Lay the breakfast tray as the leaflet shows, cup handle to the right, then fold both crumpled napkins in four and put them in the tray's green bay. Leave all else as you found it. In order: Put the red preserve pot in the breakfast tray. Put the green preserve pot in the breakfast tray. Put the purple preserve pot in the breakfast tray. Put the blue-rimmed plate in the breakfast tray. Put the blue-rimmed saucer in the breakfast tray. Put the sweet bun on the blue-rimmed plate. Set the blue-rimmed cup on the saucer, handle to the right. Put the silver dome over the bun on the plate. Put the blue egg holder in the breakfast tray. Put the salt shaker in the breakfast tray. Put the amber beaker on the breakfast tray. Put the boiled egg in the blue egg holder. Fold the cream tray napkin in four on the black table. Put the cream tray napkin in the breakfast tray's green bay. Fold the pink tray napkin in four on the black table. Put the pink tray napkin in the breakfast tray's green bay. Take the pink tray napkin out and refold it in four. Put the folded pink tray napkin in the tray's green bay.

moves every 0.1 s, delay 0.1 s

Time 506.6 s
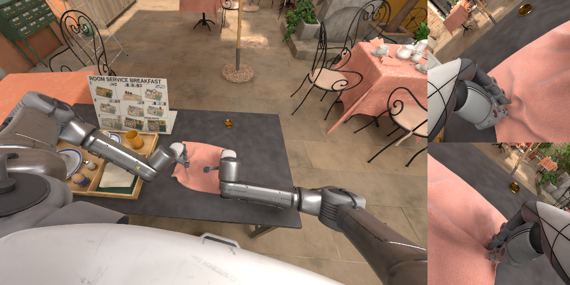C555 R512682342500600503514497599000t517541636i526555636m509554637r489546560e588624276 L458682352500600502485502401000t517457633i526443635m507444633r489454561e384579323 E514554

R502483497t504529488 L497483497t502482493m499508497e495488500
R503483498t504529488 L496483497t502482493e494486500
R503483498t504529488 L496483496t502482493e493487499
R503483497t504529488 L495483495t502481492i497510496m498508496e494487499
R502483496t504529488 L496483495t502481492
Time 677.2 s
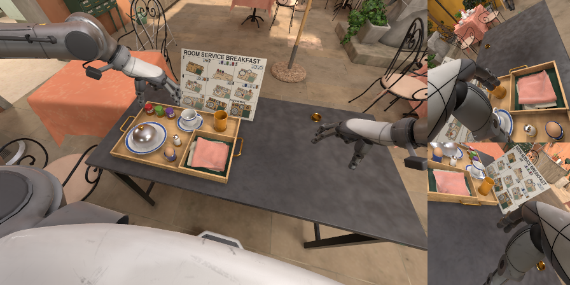C555 R587606313500600500447500585099t509494634i526608636m507609635r489544572e642505236 L453594354499600500402499479099t509507634i525392636m507392636r489457571e360526298 E514554

hold
hold
hold
hold
hold
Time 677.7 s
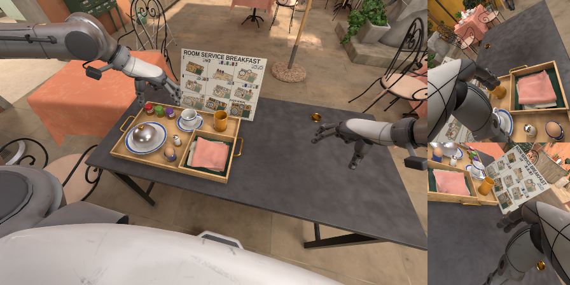C555 R587606313500600500447500585099t509494634i526608636m507609635r489544572e642505236 L453594354499600500402499479099t509507634i525392636m507392636r489457571e360526298 E514554

done
